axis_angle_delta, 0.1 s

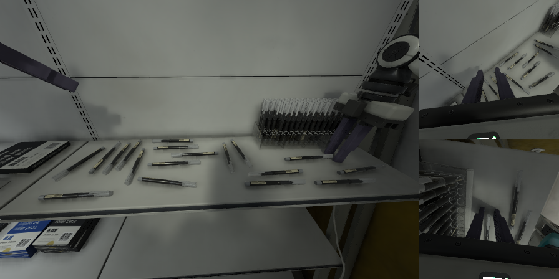R 569 -267 1113, -2 10 -99, -97 -25 0, 24. L 405 405 1314, 71 -23 -67, -31 -95 0, 30. Base. Head 13 31. Camera 158 21 1366, 84 20 -51, 23 -97 0

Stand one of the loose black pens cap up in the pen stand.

right position: 0.0 -0.1 -0.1; gripper: 0.0
left position: 0.0 0.0 0.0
base: 0.0 0.0 0.0
